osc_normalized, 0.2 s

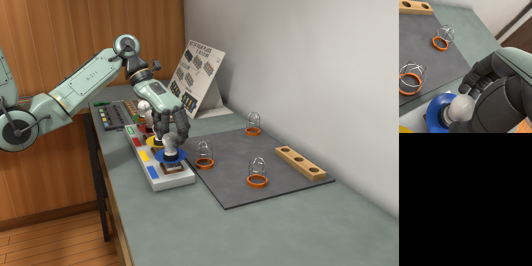R 479 111 129, 1 0 -100, 64 -76 0, 47, tips 19 23 149, 31 90 150, 8 90 150, -14 51 69. Base. Camera 419 -762 512, 15 91 -39, 98 -17 -3

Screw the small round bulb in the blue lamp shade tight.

[0.000, -0.001, 0.004, 0.001, 0.001, 0.400, 0.16, 0.000, 0.000, 0.000, 0.000, -0.008, 0.000, 0.000, 0.000, 0.000, 0.000, -0.004, 0.023, 0.000, 0.000, 0.000]
